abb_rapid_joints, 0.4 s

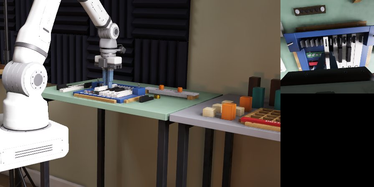R joints -17 19 114 0 48 3, 501 138 825, -1 0 -100, 25 -97 0, 11. Torso joints 337. Base. Camera -552 -1255 1119, 65 73 -18, 75 -66 3
MoveAbsJ [-17.4,19.2,113.6,-0.1,47.7,3.1], vmax, fine, tool0;
g_MoveTo 11.4;
Set_torso [337.1];
Set_base [0.0,0.0,0.0];

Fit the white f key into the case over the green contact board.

MoveAbsJ [-17.4,20.6,114.3,-0.1,45.7,3.1], vmax, fine, tool0;
g_MoveTo 8.0;
